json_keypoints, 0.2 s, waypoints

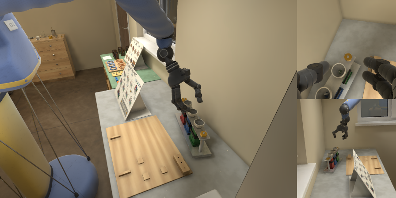R 856 -481 1027, 28 -56 -78, -95 -25 -17, 66, tips 0 -45 176, 15 43 178, -15 44 178. Base. Camera 462 -1011 1471, 27 79 -54, 94 -34 -4
{"arm": {"points": [822.3, -413.9, 1120.0, 897.0, -470.6, 1033.8, 815.2, -491.6, 1019.4], "thumb": [0.0, -44.8, 176.4], "index": [15.2, 42.9, 177.9], "middle": [-15.2, 43.8, 178.2]}, "base": [0.0, 0.0, 0.000]}

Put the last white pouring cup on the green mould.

{"arm": {"points": [783.7, -413.9, 1148.8, 857.3, -471.3, 1062.2, 775.4, -492.0, 1048.5], "thumb": [0.0, -44.6, 176.5], "index": [15.2, 43.3, 177.9], "middle": [-15.2, 43.0, 178.0]}, "base": [0.0, 0.0, 0.001]}
